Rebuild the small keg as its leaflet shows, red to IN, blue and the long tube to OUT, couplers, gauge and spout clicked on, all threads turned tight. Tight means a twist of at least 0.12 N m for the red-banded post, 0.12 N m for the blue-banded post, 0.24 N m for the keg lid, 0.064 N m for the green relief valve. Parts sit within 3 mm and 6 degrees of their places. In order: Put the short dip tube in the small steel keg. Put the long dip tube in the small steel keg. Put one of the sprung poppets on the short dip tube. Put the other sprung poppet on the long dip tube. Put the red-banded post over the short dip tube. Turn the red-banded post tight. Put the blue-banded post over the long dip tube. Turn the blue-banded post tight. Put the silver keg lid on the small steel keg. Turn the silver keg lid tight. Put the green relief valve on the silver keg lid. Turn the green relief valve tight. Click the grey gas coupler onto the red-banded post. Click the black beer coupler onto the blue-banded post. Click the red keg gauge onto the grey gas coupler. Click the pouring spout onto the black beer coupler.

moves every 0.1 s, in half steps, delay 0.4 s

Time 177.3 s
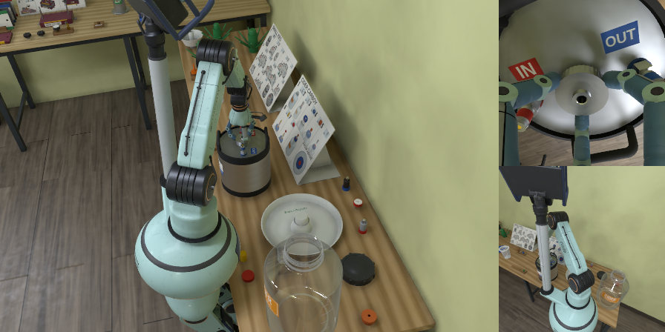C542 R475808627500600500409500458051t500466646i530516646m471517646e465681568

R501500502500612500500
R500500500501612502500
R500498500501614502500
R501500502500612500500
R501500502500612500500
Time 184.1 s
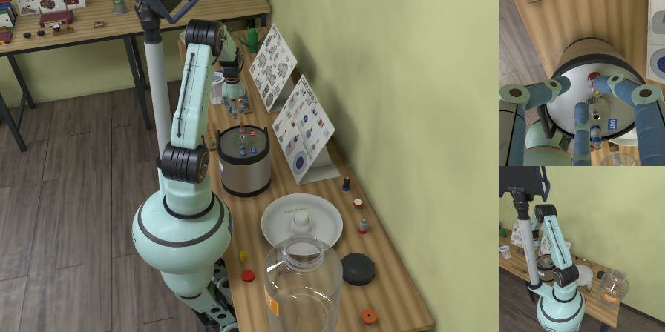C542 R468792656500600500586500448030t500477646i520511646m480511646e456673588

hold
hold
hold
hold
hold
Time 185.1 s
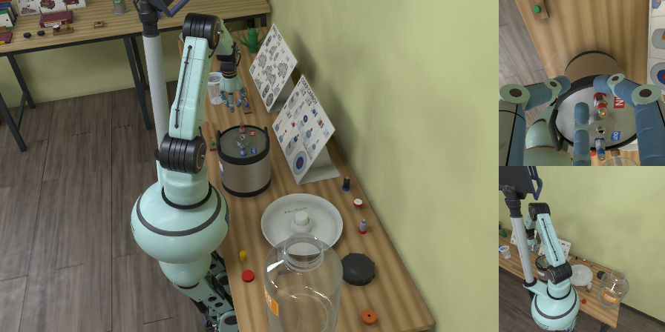C542 R466792662500600500586500448030t500477646i520511646m480511646e454673595

R460560530500432500500
R455572535500412500500
R452578536502400499500
R450582537502394499500
R452584536502394499500
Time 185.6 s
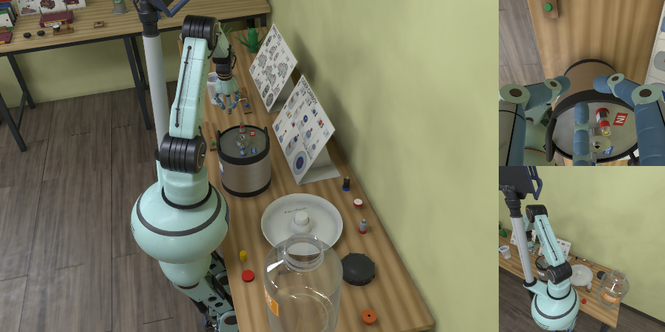C542 R458803668500600500599500488030t500477646i520511646m480511646e451679602

R455586533502394499500
R457586532502392499500
R458590531500392500500
R462588530500396500500
R470578522503408501500
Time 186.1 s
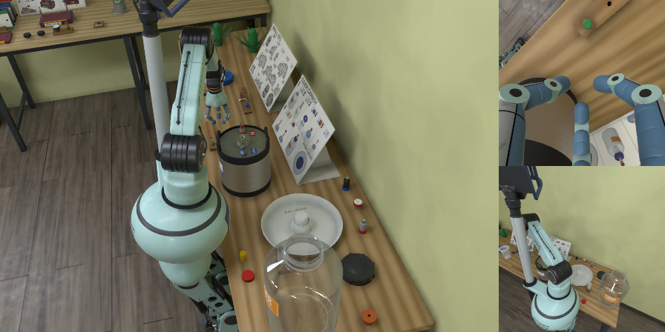C542 R446823677500600500572500570030t500477646i520511646m480511646e445697617

R478564515503422501500
R487548510502442499500
R493534505502462499500
R497520503500482500500
R501510502500494500500
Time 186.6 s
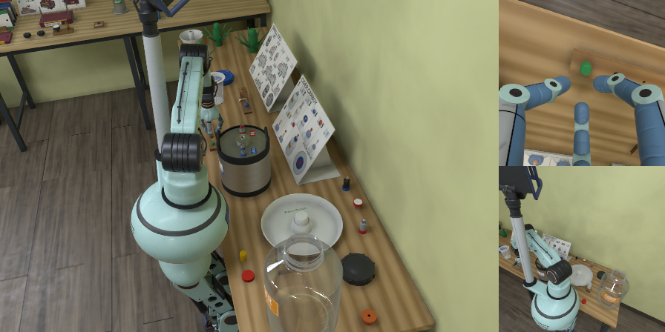C542 R436847683500600500483500599030t500477646i520511646m480511646e440717626

R500504500
hold
R500500500
hold
hold
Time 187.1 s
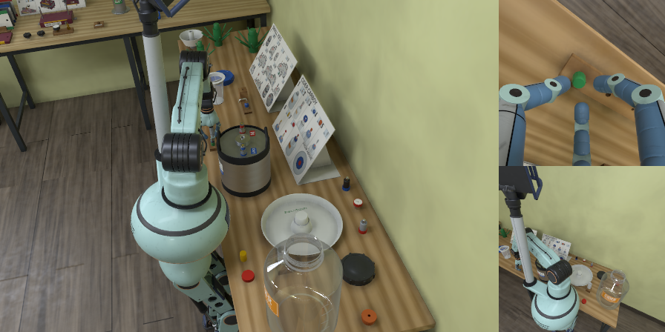C542 R436851684500600500471500596030t500477646i520511646m480511646e439722627

R504504499
R505510496
R505520496
R502528499
R501526502
R500520500
R500510500
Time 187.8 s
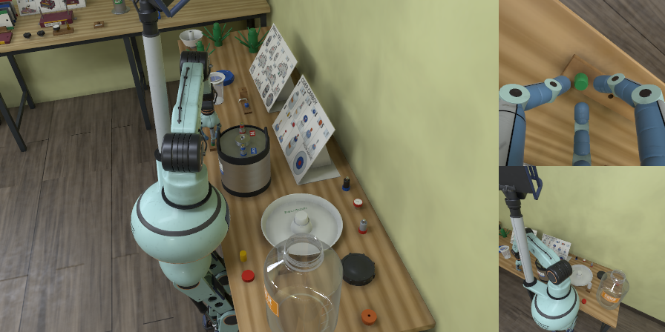C542 R436853683500600500471500596030t500477646i520511646m480511646e439723628

R500504500
R500502500
Rt500505500i496498500m504498500
hold
Rt500505500i496498500m504498500
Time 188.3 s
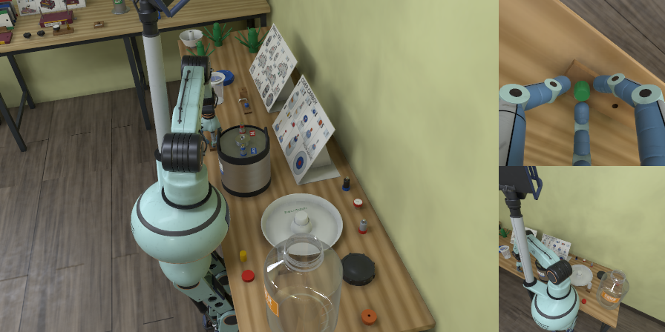C542 R437858684500600500471500596030t500477646i520511646m480511646e439727628

Rt500505500i496498500m504498500
Rt500505500i496498500m504498500
Rt500505500i496498500m504497500
Rt500505500i496497500m505497500
Rt500502499i497498498m504498498
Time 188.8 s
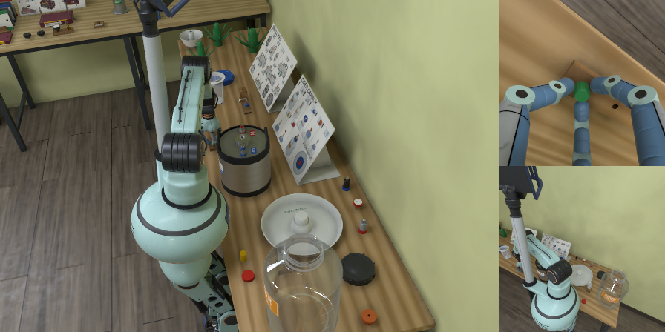C542 R437858684500600500471500596020t500483647i516509647m484509647e439727628

Rt500506496i491495495m509495495
Rt500510494i487492492m513492491
Rt500511494i487492492m513492492
Rt500510495
Ri487493493
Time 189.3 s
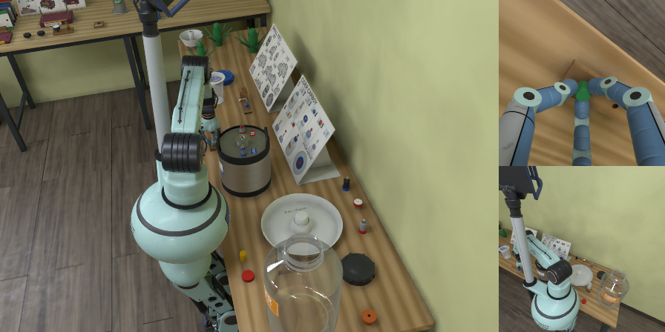C542 R437858683500600500471500596014t500486647i514508647m487508647e439727628

Rm513493493
hold
R500498500
R500494500
R500486500
R500478500
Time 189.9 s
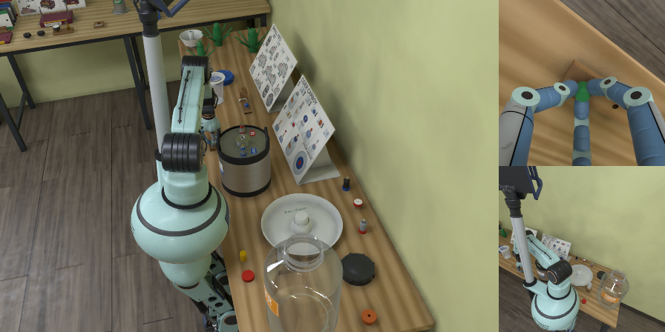C542 R437858684500600500471500596012t500487646i513507646m487507646e439727628

R503466497500496500500
R505452490500488500500
R511434483500476500500
R515422477500460500500
R520410473500444500500
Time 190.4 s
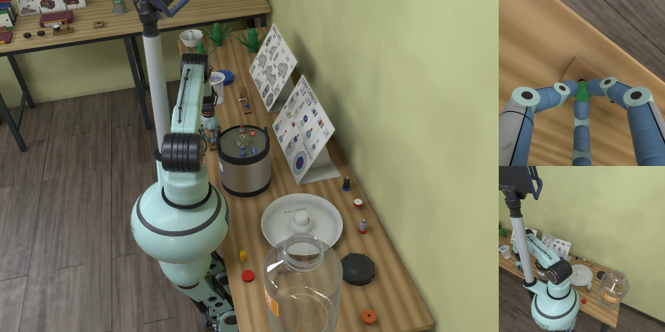C542 R437853683500600500470500595012t500487646i513507646m487507646e440723627

R524402467497432499500
R528396461497424499500
R528400457497424499500
R532404451498422501500
R538410444498422501500
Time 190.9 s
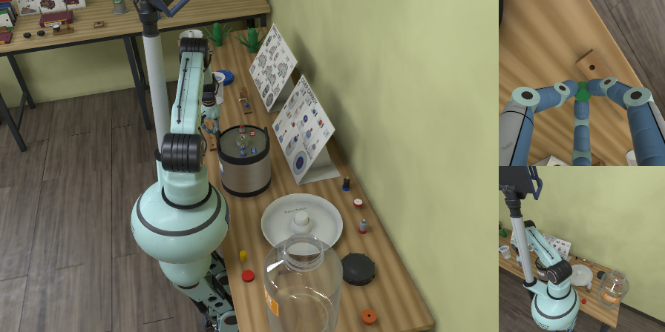C542 R441831677500600501433499574012t500487646i513507646m487507646e443701619

R544416436499422498500
R548422430499422498500
R553436426497424499500
R557450420497424499500
R560464412497422499500
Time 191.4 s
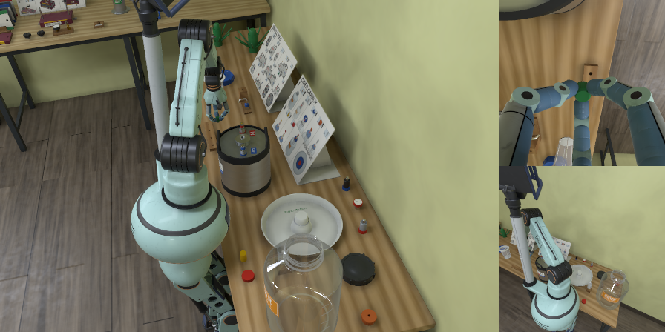C542 R451805663500600501400500510012t500487646i513507646m487507646e448678602

R561476410499424498500
R558490417499430498500
R552500428497436499500
R537510447497450499500
R524518467499466498500
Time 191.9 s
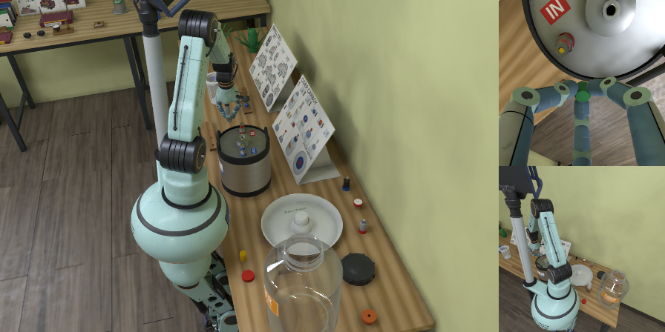C542 R468792638499600501423500436012t500487646i513507646m487507646e454664582

R512520482499480498500
R504514494
R502506499
R500502500
hold
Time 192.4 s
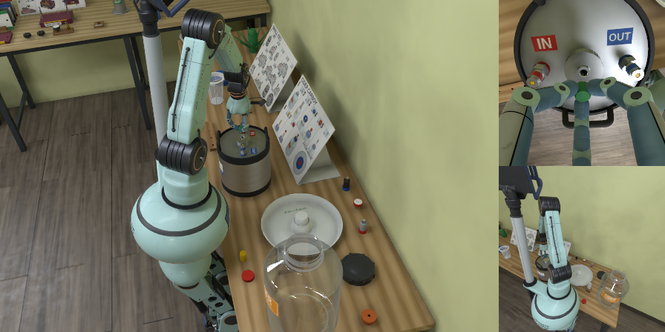C542 R475795627500600500450500414012t500487646i513507646m487507646e458662577

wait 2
R501508502
R501516504
R501516504
R501512502
R500510500
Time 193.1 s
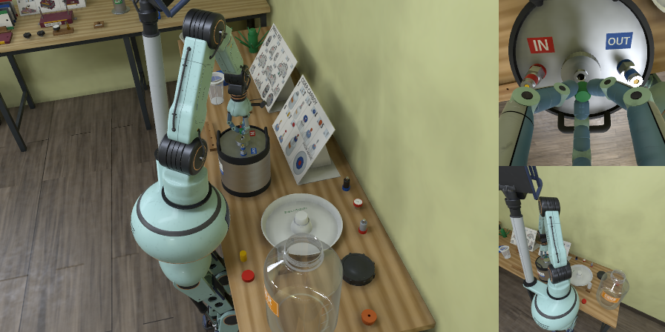C542 R475796627500600500450500414012t500487646i513507646m487507646e459663578

R500512500
R500512500
R500510500
Ri488493493m514494492
hold
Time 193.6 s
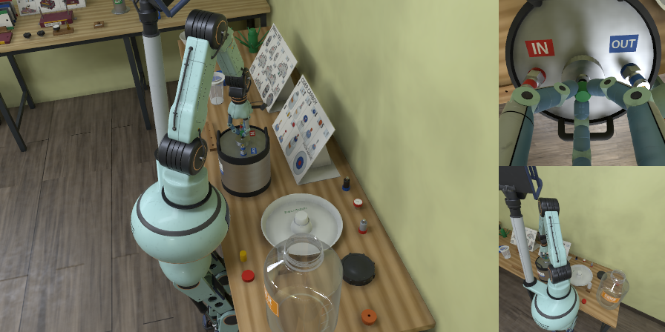C542 R475800628500600500450500414012t500487646i513507646m487507646e460665581

hold
R500502500500546500500
R500502500500592500500
R500502500500608500500
R502502499501610502500
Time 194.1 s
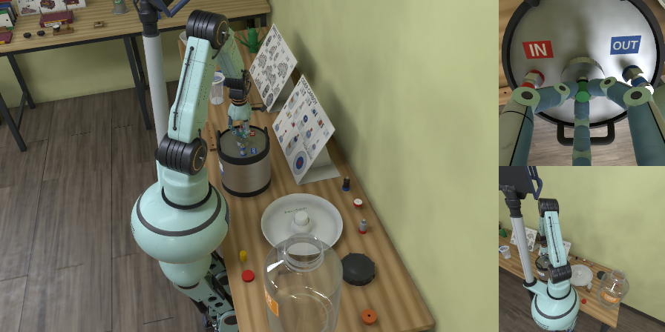C542 R475801628500600500446500416012t500487646i513507646m488507646e460666581

R502502499501612502500i487494493m512493493
R500502500500612500500
R499502498500612500500
R500502500501612502500
R500502500501612502500
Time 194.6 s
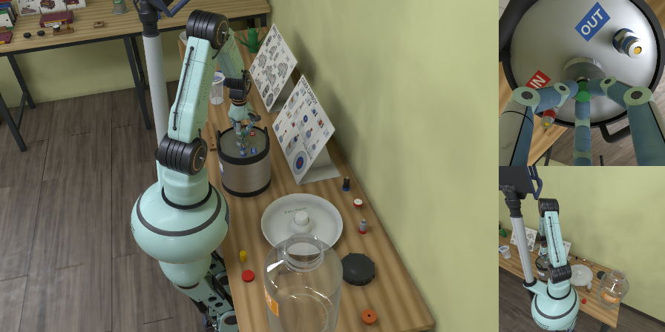C542 R476801628500600500400500502012t500487646i514507646m488508646e460666581

R500502500501612502500
R500502500500612500500
R500502500498612501500
R500502500501612502500
R500502500501610502500
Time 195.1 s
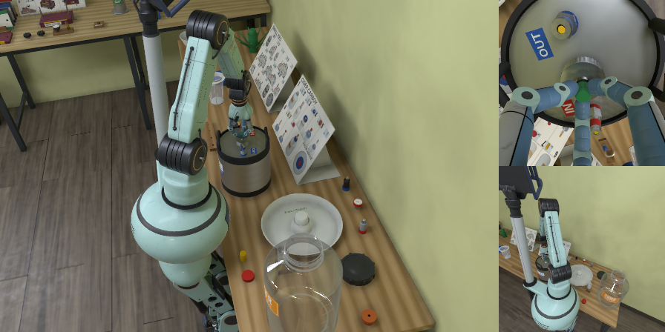C542 R476801627500600501442500582012t500487646i513507646m488508646e460665581

R498502501500612500500
R498502501500612500500
R500502500501612502500
R501502502501612502500
R501502502500610500500
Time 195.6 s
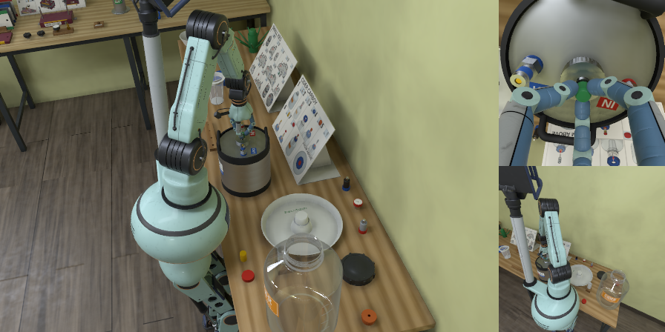C542 R475801627500600500541500591012t500487646i514507646m488508646e460666581

R501502502500612500500
R501502502500610500500
R501502502500612500500
R501502502500612500500
R501502502502612499500
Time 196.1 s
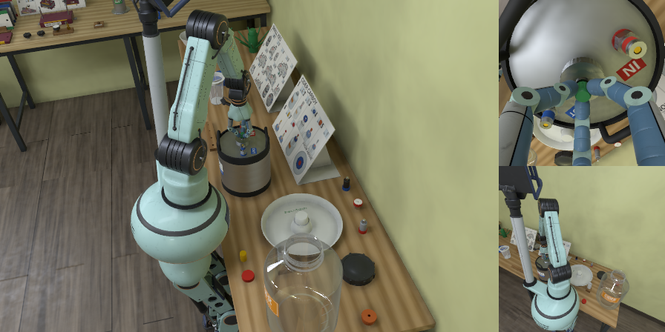C542 R475801627500600500599500510012t500487646i514507646m488508646e460666582

R500502500502612499500
R502500499501610502500
R503500501501610502500i486495493m512492493
R500502500500604500500
R500502500500566500500
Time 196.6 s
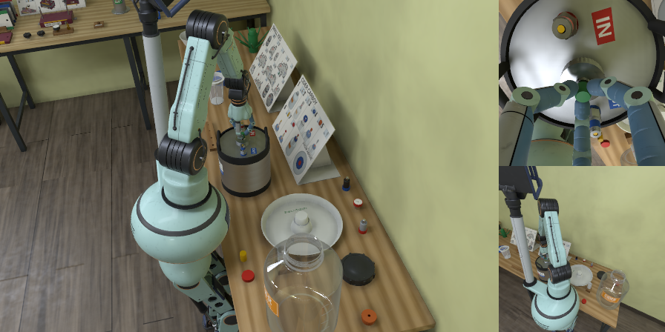C542 R475802628500600500550500413012t500487646i514507646m488508646e460666582

hold
hold
hold
Rt500505498i493497497m506496497
Rt500501500i499500500m501500500
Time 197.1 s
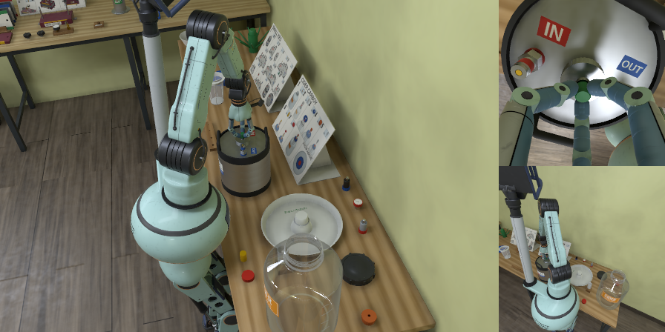C542 R475802628500600500492500400013t500486646i514508646m487508646e460666582

Rt500498500i502501500m498501500
Rt500496500i503502500m497502500
hold
R500500500500500500500
Rt500498500
Rt500498500m499500500
R500500500500474500500
R502502499500426500500
R501502497500394500500t500499500
R499500498499386498500i501500501m499501501
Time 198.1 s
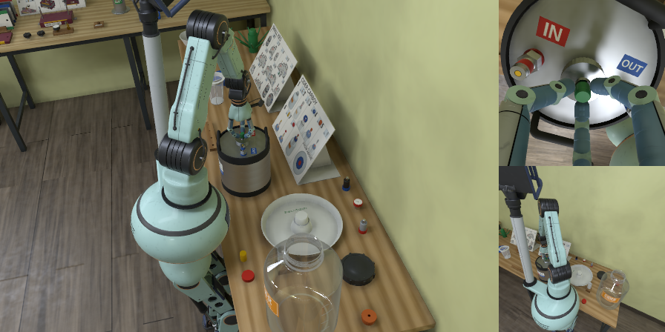C542 R475802628500600500492500400021t500482646i516510646m484509646e460666582

R500500500499382498500
R500500500500380500500
R500500500500382500500
R500500500500382500500
R500500500500382500500
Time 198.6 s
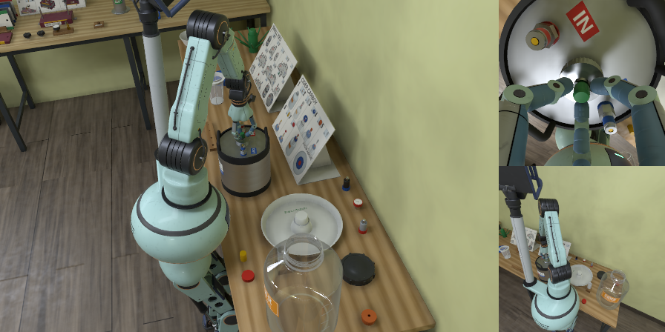C542 R475802627500600500574500433024t500480646i517510647m483510647e460666582

R500500500499382498500
R500500500499384498500
R500500500500382500500
R500500500500384500500
R500500500500382500500
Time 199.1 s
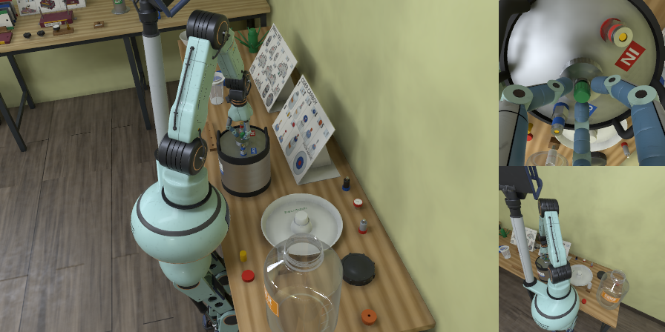C542 R475802627500600500593500536024t500480646i518510647m483510647e460666582

R500500500499382498500
R501500502499382498500
R500500500500382500500
R500500500500382500500
R500500500499382498500
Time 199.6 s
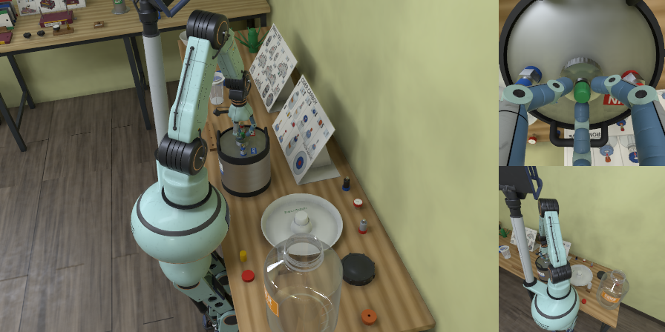C542 R475802627500600500509500600024t500480646i518510647m483510647e460666582

R500500500499382498500
R500500500500410500500t500504501i495497500m505497500
R500500500500458500500
Rt500505500i495497499m505497499
Rt500506499i494497499m505497499
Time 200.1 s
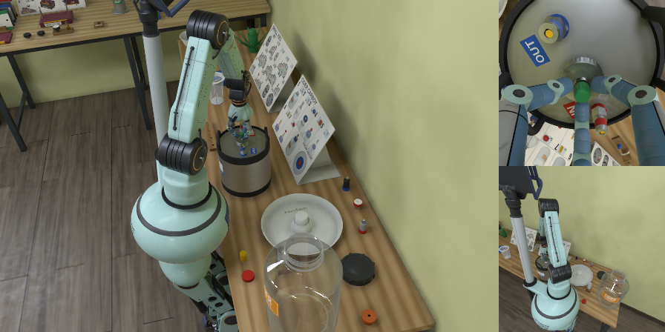C542 R475802627500600500421500561024t500480646i518510647m483510647e460666582

R500500500500500500500t500504499i499500499m501499499
Rt500504498i494497497m506496497
Rt500508496i489494494m512494494
Rt500511494i485491491m516491491
hold
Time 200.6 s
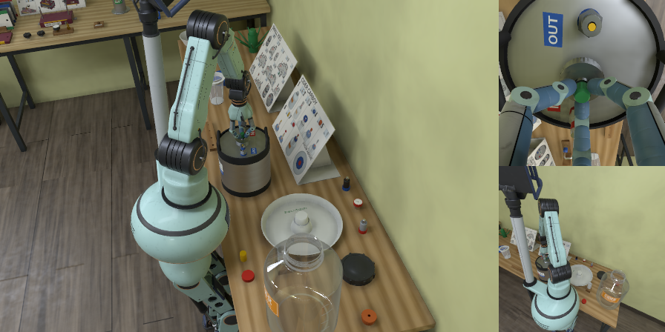C542 R475802627500600500406500535014t500485647i513508647m487508647e460666582

Rm514492492
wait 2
R500500500500548500500
R500500500500598500500
R500500500500616500500
R500500500501616502500
R500500500501620502500
R500500500500616500500
R500500500500616500500
